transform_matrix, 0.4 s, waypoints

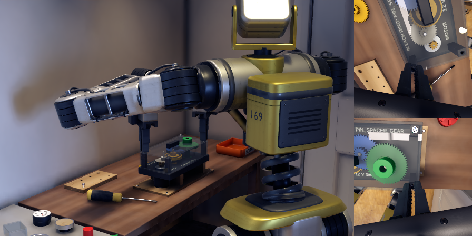R 439 -66 127, 0 1 -100, 70 -71 0, 7. L 413 155 127, 0 0 -100, -100 4 0, 8. Base. Camera -1038 776 600, 87 -44 -24, -45 -89 0
right matrix: 0.710 0.704 0.001 0.439 0.704 -0.710 0.005 -0.066 0.005 -0.003 -1.000 0.127; gripper: 0.007
left matrix: -0.041 -0.999 0.002 0.413 -0.999 0.041 -0.001 0.155 0.001 -0.003 -1.000 0.127; gripper: 0.008
base: 0.000 0.000 0.000

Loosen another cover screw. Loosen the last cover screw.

right matrix: 0.705 0.709 0.002 0.439 0.709 -0.705 0.005 -0.066 0.005 -0.002 -1.000 0.127; gripper: 0.017
left matrix: -0.038 -0.999 0.002 0.413 -0.999 0.038 -0.001 0.155 0.001 -0.002 -1.000 0.127; gripper: 0.018
